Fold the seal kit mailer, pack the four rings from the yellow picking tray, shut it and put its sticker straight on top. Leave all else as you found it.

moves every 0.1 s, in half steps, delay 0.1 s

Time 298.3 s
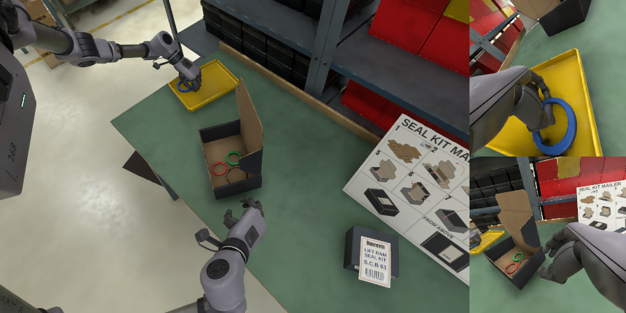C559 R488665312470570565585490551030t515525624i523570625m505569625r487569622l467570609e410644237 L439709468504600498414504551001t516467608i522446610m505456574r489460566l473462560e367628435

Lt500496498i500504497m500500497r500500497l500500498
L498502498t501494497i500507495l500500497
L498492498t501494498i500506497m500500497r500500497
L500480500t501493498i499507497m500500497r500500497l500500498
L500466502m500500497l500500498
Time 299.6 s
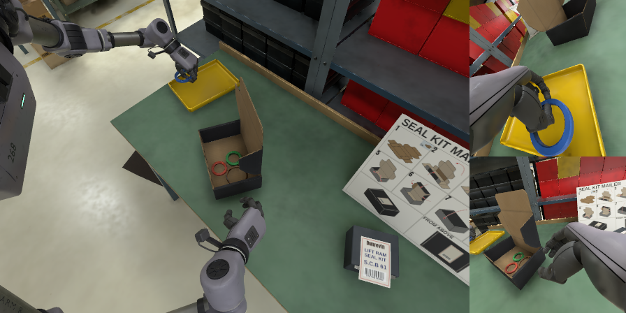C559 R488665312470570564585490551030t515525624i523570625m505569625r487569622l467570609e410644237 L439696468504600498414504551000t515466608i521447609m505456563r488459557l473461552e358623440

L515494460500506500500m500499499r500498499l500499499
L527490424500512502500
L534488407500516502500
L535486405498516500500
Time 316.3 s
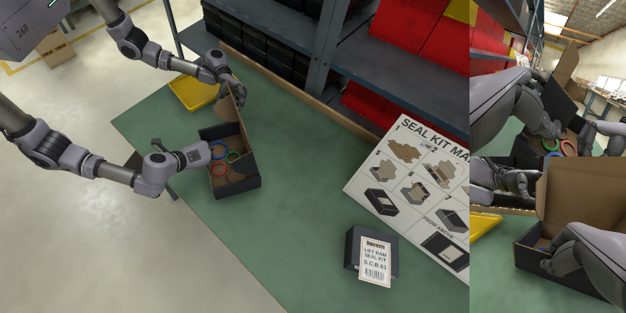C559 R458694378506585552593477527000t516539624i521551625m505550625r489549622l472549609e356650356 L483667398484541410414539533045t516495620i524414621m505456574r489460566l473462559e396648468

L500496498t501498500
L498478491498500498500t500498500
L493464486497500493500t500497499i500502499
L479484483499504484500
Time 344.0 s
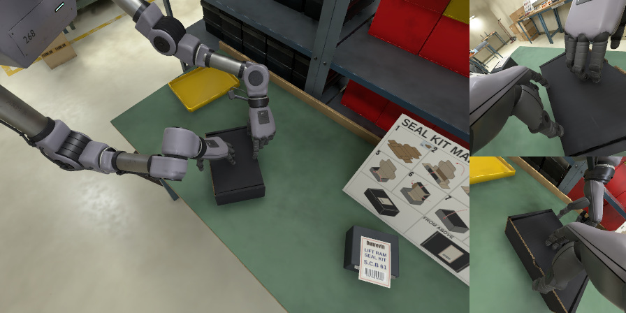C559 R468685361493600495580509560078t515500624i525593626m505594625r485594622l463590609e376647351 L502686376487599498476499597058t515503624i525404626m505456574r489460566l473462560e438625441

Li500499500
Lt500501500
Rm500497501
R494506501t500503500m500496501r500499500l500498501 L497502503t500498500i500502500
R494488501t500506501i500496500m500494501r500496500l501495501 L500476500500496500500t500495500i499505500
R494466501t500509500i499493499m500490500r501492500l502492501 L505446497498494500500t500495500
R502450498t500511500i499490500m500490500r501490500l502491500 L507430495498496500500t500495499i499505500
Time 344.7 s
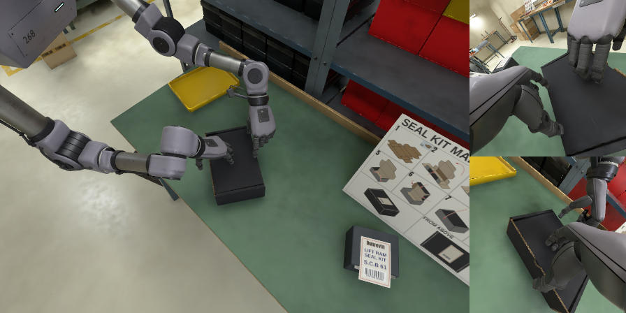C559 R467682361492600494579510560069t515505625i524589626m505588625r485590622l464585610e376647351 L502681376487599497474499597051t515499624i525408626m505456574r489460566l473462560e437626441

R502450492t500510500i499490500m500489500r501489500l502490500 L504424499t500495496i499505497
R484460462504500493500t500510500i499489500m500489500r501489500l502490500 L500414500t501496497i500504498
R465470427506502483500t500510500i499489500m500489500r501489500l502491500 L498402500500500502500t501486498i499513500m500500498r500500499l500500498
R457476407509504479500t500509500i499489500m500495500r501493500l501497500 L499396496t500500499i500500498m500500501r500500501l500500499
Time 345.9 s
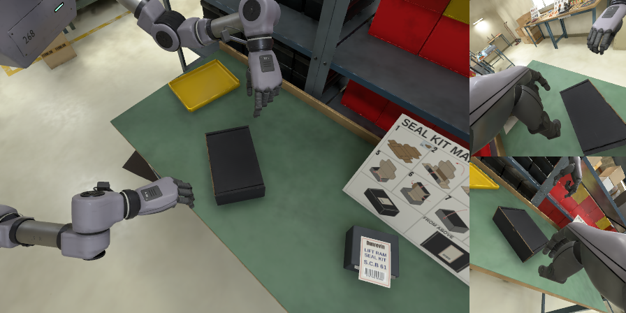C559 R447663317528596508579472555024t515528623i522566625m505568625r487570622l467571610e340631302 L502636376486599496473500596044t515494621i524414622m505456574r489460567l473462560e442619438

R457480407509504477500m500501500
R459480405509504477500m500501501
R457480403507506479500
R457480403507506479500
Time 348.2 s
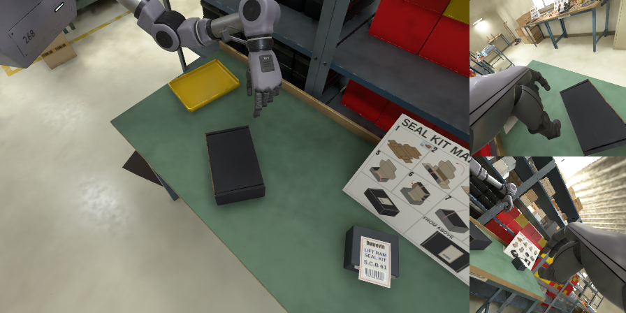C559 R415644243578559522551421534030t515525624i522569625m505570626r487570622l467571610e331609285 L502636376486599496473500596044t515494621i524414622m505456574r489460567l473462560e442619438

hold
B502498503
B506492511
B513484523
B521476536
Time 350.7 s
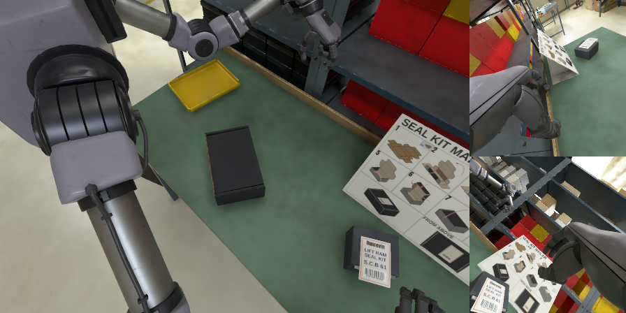C559 R566644255547559566518421558030t515525624i522569625m505570626r487570622l467571610e473609236 L551636414491599489419500559044t515494621i524414622m505456574r489460567l473462560e465619425

hold
R500504500 L500504500
R500516500e500516500 L500516500e500516500
R500530500e498530498 L500530500e500532500
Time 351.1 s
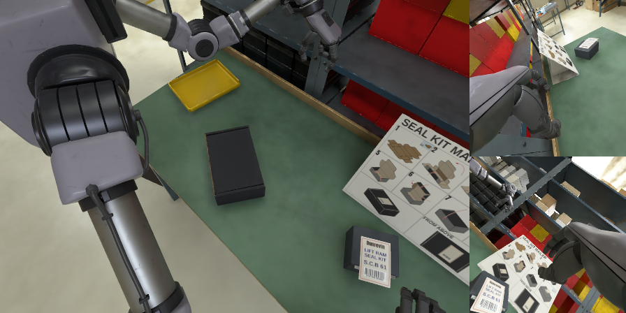C559 R566644255547559566518421558030t515525624i522569625m505570626r487570622l467571610e473609236 L551637414492599489419500559044t515494621i524414622m505456574r489460567l473462560e465619425

R500540500e500540500 L498540500e500542500
R500550500e505550507 L500548500e498544500
R500552500e504552509 L500552500e498544500
R500546500e503546505 L500546502e498542500
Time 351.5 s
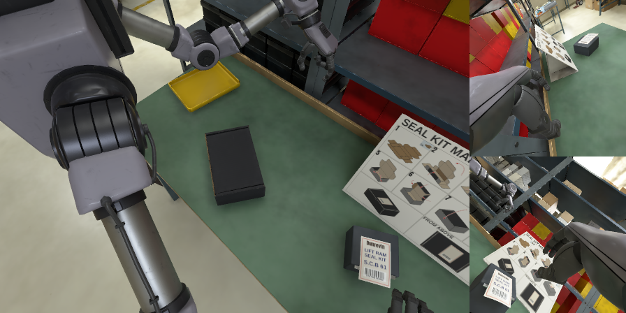C559 R566656255547559566518421558030t515525624i522569625m505570626r487570622l467571610e474621237 L551649414491599489419500559044t515494621i524414622m505456574r489460567l473462560e465630425

R500540500e500540500 L502540500e500540500
R500538500e500538498 L502538500e500540500
R500540500e500540498 L500540500e500540500
R500540500e500540498 L500538500e500540500
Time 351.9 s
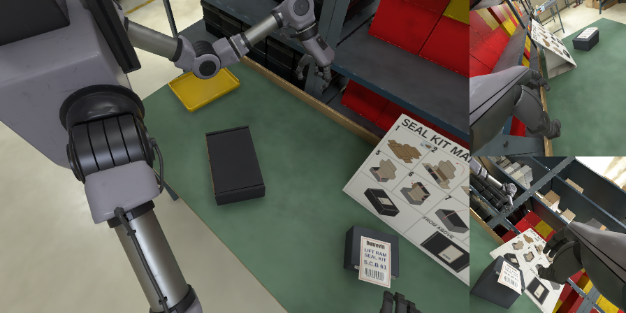C559 R566665255547559566518421558030t515525624i522569625m505570626r487570622l467571610e474630237 L551657414491599489419500559044t515494621i524414622m505456574r489460567l473462560e465639425

R500542500e500542500 L500540500e500542500
R500540500e500540500 L500540500e500542500
R500538500e500538500 L500540500e500540500
R500536500e500538498 L500538500e500540500
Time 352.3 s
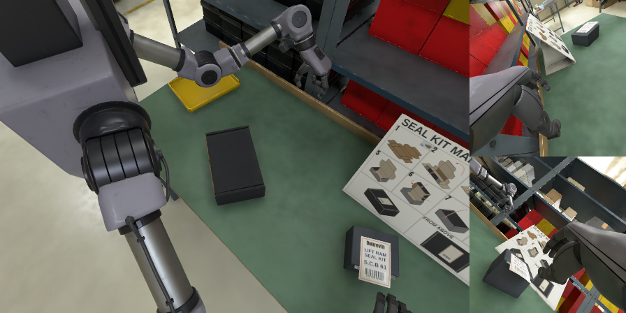C559 R566673255547559566518421558030t515525624i522569625m505570626r487570622l467571610e474637237 L551665414491599489419500559044t515494621i524414622m505456574r489460567l473462560e465646425

R500534500e497534493 L500534500e502538500
R500522500e496524489 L500522500e504532501
R500508498 L500508500
hold
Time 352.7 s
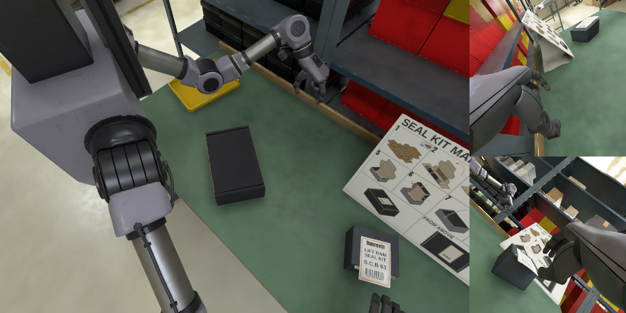C559 R566679255547559566518421558030t515525624i522569625m505570626r487570622l467571610e473644235 L551671414492599489419500559044t515494621i524414622m505456574r489460567l473462560e465654425

hold
hold
R500502500
R502506500
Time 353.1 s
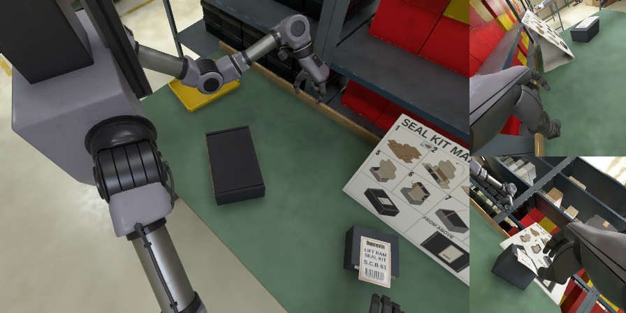C559 R566679255547559566518421558030t515525624i522569625m505570626r487570622l467571610e473644236 L551671414491599489419500559044t515494621i524414622m505456574r489460567l473462560e465654425

R502534498
R502560498 L500502500
R502546502
R502516502500500500500
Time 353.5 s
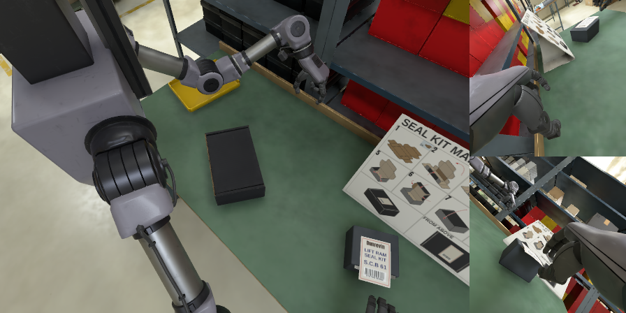C559 R566687255547559566518420558030t515525624i522569625m505570626r487570622l467571610e477650242 L551671414491599489419500559044t515494621i524414622m505456574r489460567l473462560e465654425

hold
hold
hold
hold
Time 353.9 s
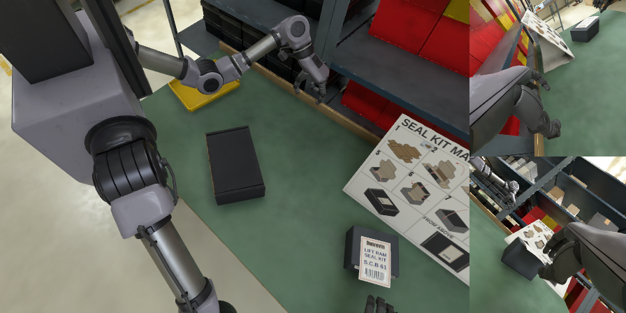C559 R566687255547559566518421558030t515525624i522569625m505570626r487570622l467571610e479651244 L551671414491599489419500559044t515494621i524414622m505456574r489460567l473462560e465654425

R500500500
R498500502
hold
hold
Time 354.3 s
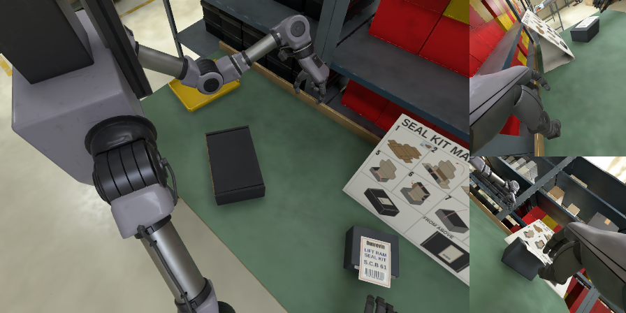C559 R566688255547559566518421558030t515525624i522569625m505570626r487570622l467571610e478651243 L551671414491599489419500559044t515494621i524414622m505456574r489460567l473462560e465654425

hold
R510506519
R518512539
R521514545
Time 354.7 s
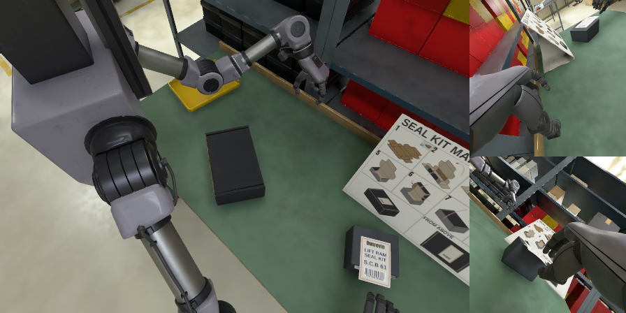C559 R568689259547559566518421558030t515525624i522569625m505570626r487570622l467571610e479653245 L551671414491599489419500559044t515494621i524414622m505456574r489460567l473462560e465654425

R519514545i500499500m500498499r500498500l500498500
R520510541t501502500
R517506536t501511498i500494499m500496499
R514502530t500501500i500499500m500499500
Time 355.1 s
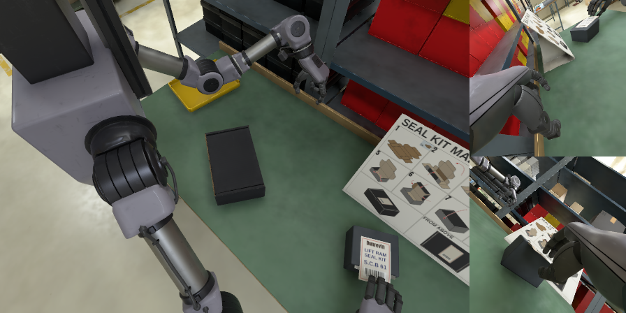C559 R572691268547559566518421558025t515527624i522567625m505568625r487568622l467569610e480656249 L551671414491599489419500559044t515494621i524414622m505456574r489460567l473462560e465654425

R510502521t500507499i500496499m500498500
R504502511t500495502i500502501m500501501
Rt500497501
hold
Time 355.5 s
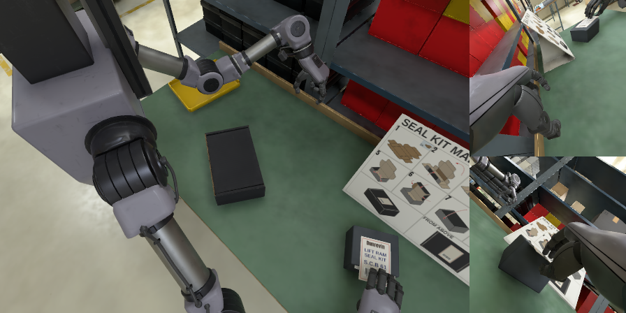C559 R574691271547559566518421558024t515528624i522567625m505567625r487568622l467569610e480657250 L551671414491599489419500559044t515494621i524414622m505456574r489460567l473462560e465654425

Rt500501500i500498500m500498500r500497500l501497500
Rt500505500i499494500m500495500r501494500l501494500
Rm500494500
Rt500504500i500499500m500495500r501494500l501493499
Rt500504500i500500499m500494500r501494500l501493499
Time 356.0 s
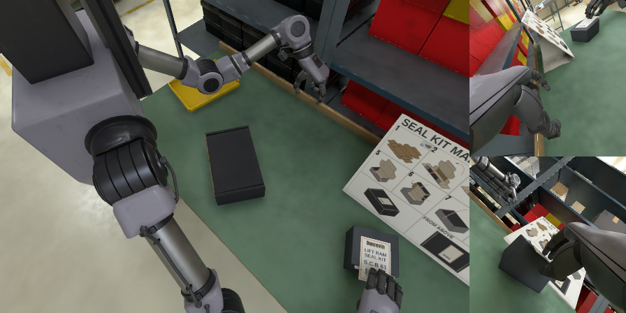C559 R574691271547559566518421558018t515531624i522564626m505563626r488563622l468564610e480657250 L551671414491599489419500559044t515494621i524414622m505456574r489460567l473462560e465654425

Rt500504500m500499500r501494500l501494500
Rt500504500r501494499l501496500
Rt500505500r501494499l501496500
Rt500505500m500499499r500495500l501495500
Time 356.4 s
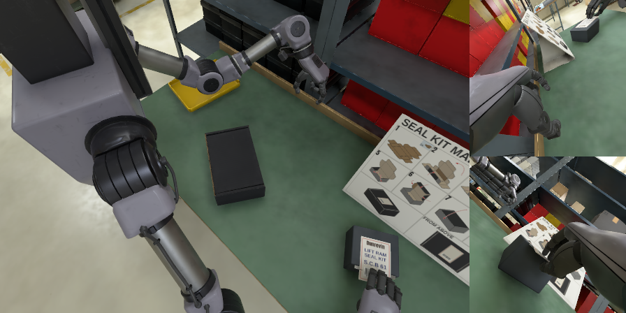C559 R573691271547559566518421558013t515536624i522564625m505562626r489555622l470557609e480656250 L551671414491599489419500559044t515494621i524414622m505456574r489460567l473462560e465654425

Rt500505500
Rt500505500
R500500500t500504498i500498499m500497499r499506500l499505500
Rt500505498i500496499
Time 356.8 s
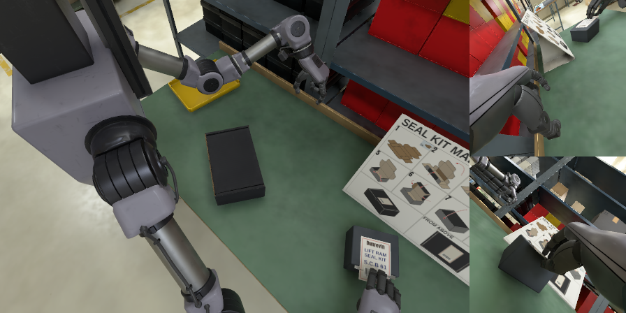C559 R574691271547559566518421558007t515542625i522564625m505562626r489551622l471553609e480656250 L551671414491599489419500559044t515494621i524414622m505456574r489460567l473462560e465654425

R500494502
R501486504m500497499
R501482504t500502499i500498500m500498499r500499500
R501480504t501503499i500498500m500498499l500499500
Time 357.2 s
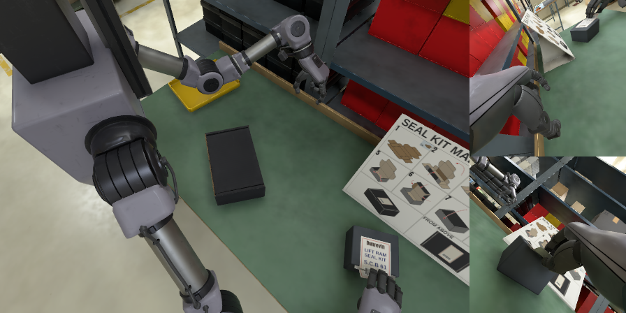C559 R574689272547559566518421558000t515545623i522561624m505560625r488557622l470558609e479655248 L551671414491599489419500559044t515494621i524414622m505456574r489460567l473462560e465654425

R504466509t501505498m500497499
R505448515t501506498i500498499
R504442517i500498499m500497499
R504440517t500507497i500497499m500496499
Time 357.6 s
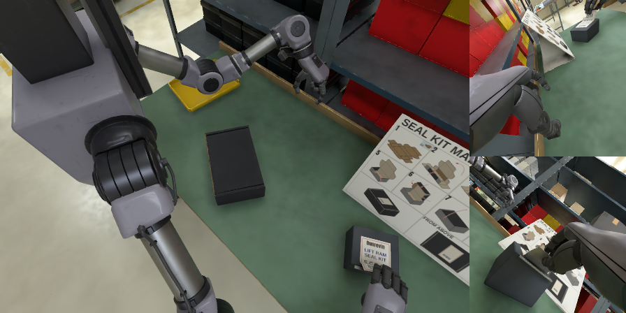C559 R574682274547559566518421558000t516546622i522559624m505559625r488556622l470557609e477652244 L551671414491599489419500559044t515494621i524414622m505456574r489460567l473462560e465654425

R504442517
R505440515t501508496i500496499
R504438509500502498500t501510496i500496499
R501442504i500495498m500496498
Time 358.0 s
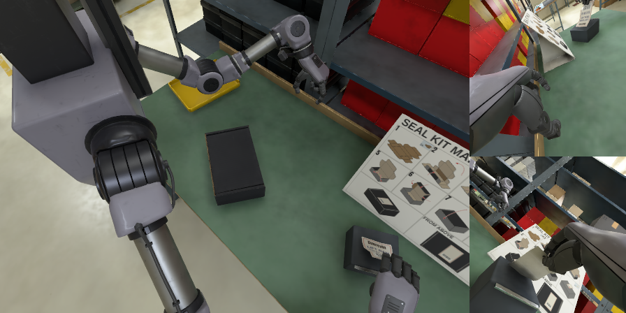C559 R575669278547559566518421558000t515547622i522559624m505558625r488556622l470557609e474643236 L551671414491599489419500559044t515494621i524414622m505456574r489460567l473462560e465654425

R500444502t502511495i500494498
R500452500t502512495m500495498e522382464
R502472500t502513494i499493498e529398480
R502492502t502514494e520448494
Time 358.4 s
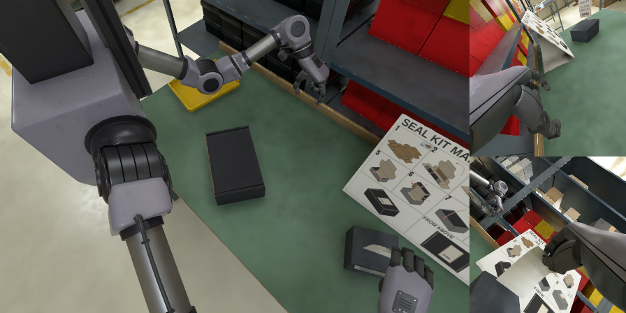C559 R576657278548559565518421558000t515548622i522559624m505558625r488556622l470557609e476622227 L551671414491599489419500559044t515494621i524414622m505456574r489460567l473462560e465654425

Rt502514493i499491497m500494497e506490499
Rt502515493m500493497r500499500l500499500
Rt503516492i499490496
R502494498t503517492 L500494500
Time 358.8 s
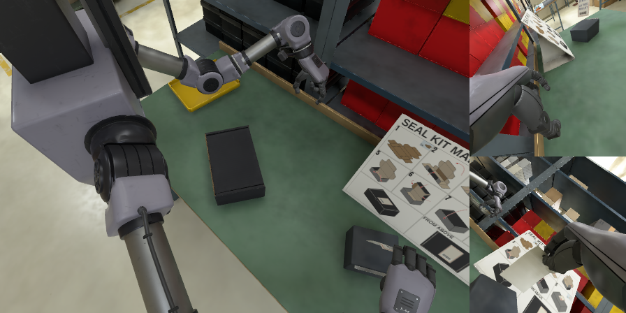C559 R576656278548559565518421558000t515548622i522559624m505558625r488556622l470557609e478615226 L551671414491599489419500559044t515494621i524414622m505456574r489460567l473462560e465654425

R500484500t503518491i499489496m500492497e500488500 L500484500e500486500
R500470500e500472500 L500472500e500472500
R498460500e500460500 L502460500e500460500
R498450500e502456500 L500452500e502456500
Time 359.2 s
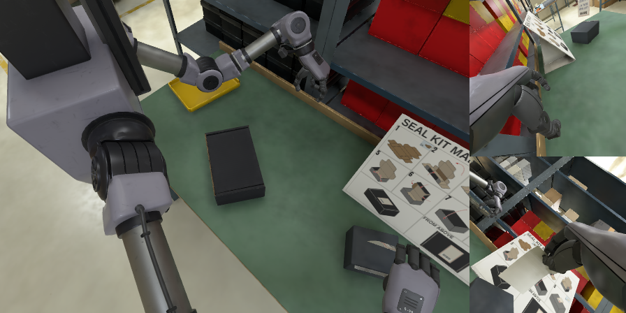C559 R576651278548559565518421558000t515548622i521559624m505558625r489555622l470556609e478610226 L551667414492599489419500559044t515494621i524414622m505456574r489460567l473462560e465648425

R498444500e502456500 L500444500e504452501
R498446500e502456500 L500448500e502454500
R498452500e500456500 L500452500e502454500
R498454502e500456500 L500456500e500456500
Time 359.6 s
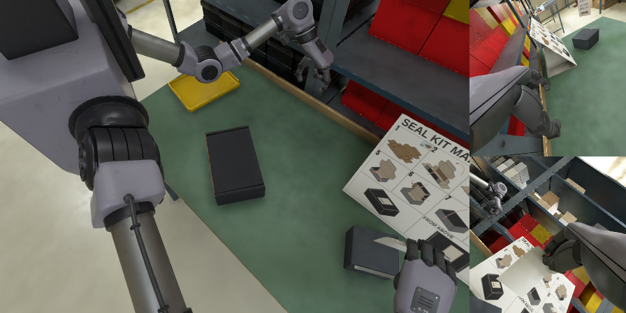C559 R576640278547558566517420558000t515548622i521559624m505558625r489555622l470556609e478600226 L551655414492599489419500559044t515494621i524414622m505456574r489460567l473462560e466638425

R496454501e500456500 L500456500e500456500
R496454499e500454500 L500456500e500456500
R498454500e500454500 L500456500e500456500
R498458500e500456500 L500460500e500458500
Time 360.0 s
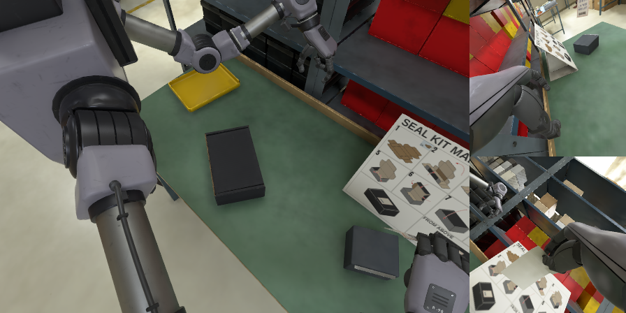C559 R576630278547558566517420558000t515548622i521559624m505558625r489555622l470556609e478590226 L551645414492599489419500559044t515494621i524414622m505456574r489460567l473462560e466628425

R496464499e500454500 L500466500e498460500
R496478499e500468500 L500480500e498476500
Rm500491496e502490500
hold
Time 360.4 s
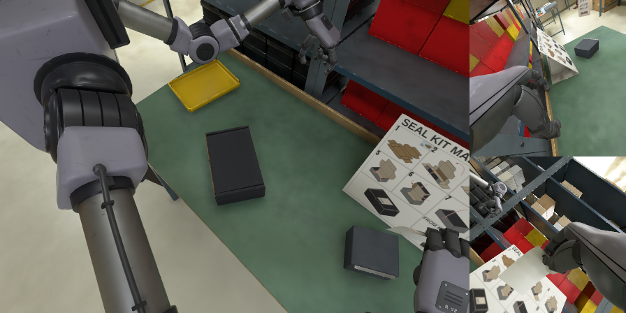C559 R576624278548559565518421558000t515548622i521559624m505558625r489555622l470556609e478583226 L551639414491599489419500559044t515494621i524414622m505456574r489460567l473462560e465622425

hold
R502498500
hold
B499502499
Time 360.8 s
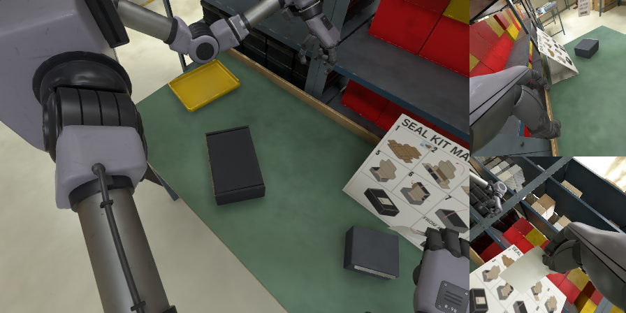C559 R576624278548559565518421558000t515548622i521559624m505558625r489555622l470556609e478584226 L551639414491599489419500559044t515494621i524414622m505456574r489460567l473462560e465622425

B497506493
B493512485
B488520477
B484528469
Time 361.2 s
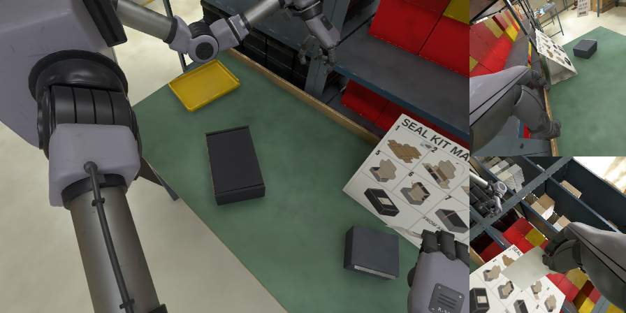C559 R572624277549559564519421558000t515548622i521559624m505558625r489555622l470556609e473584227 L550639413491599489421500561044t515494621i524414622m505456574r489460567l473462560e465622426

B481535460
B478540454
B475547447
B473551442
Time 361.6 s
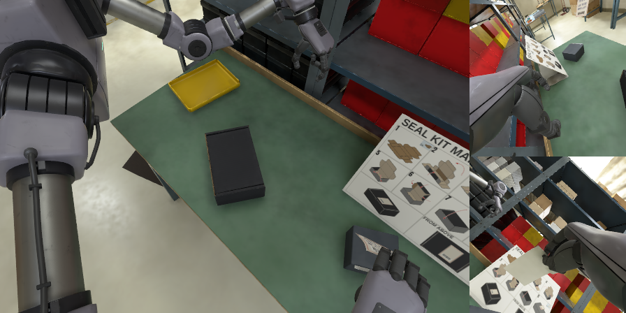C559 R545624268558559557527421555000t515548622i521559624m505558625r489555622l470556609e435584233 L542639406490599490430500571044t515494621i524414622m505456574r489460567l473462560e458622431

B471555437
B470557435
B470560432
B469562430
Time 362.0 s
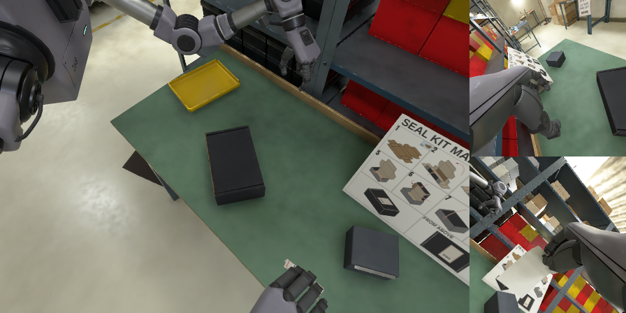C559 R505624262568559544537421548000t515548622i521559624m505558625r489555622l470556609e390584251 L529639398488599492445500583044t515494621i524414622m505456574r489460567l473462560e452622440

B469561431
B469561431
B470559433
B470557434
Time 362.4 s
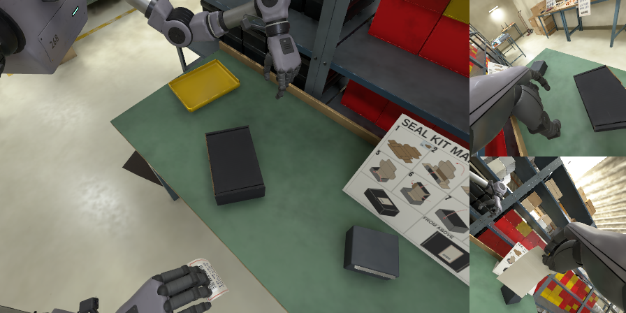C559 R462624265576559529547421539000t515548622i521559624m505558625r489555622l470556609e346584278 L514639393487599495464500593044t515494621i524414622m505456574r489460567l473462560e447622450

B473552441
B475548446
Rt503517492i499488496m500491495 B477543451
B479537457
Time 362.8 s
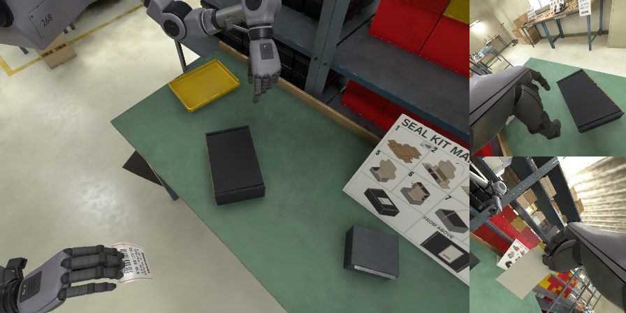C559 R427624275580559515553421530000t515548622i521559624m505558625r489555622l470556609e317584306 L501639392486599498481500598044t515494621i524414622m505456574r489460567l473462560e445622459

B483530464
B487524472
B491516481
B495509490
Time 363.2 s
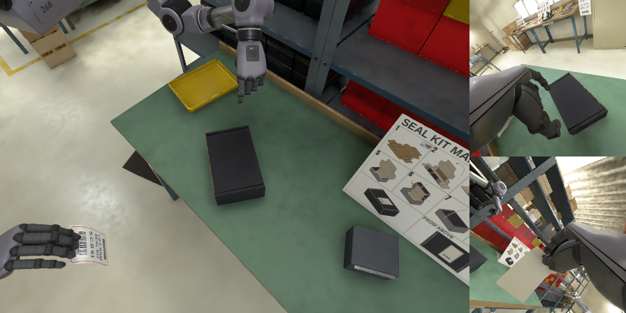C559 R409624283581559508555421525000t515548622i521558625m505557625r489555622l470556609e305584321 L493639392486599499490499600044t515494621i524414622m505456574r489460567l473462560e444622463

hold
hold
hold
hold
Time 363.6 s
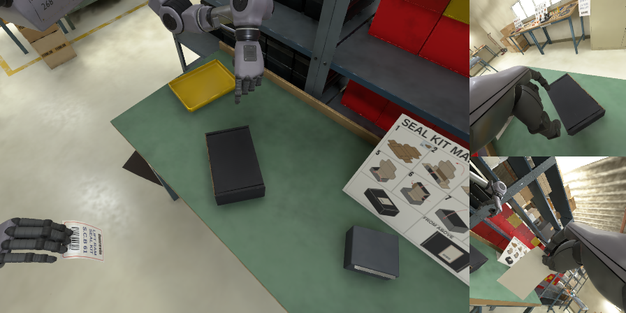C559 R406624284581559506556421524000t515548622i521558625m505557625r489555622l470556609e302584324 L492639391486599499492500600044t515494621i524414622m505456574r489460567l473462560e444622464

hold
hold
R532514531497502503500e492548517 L505540497500494500500t500499498i500501498
R565526561495504505500 L511578494500488500500t501495493i500505493
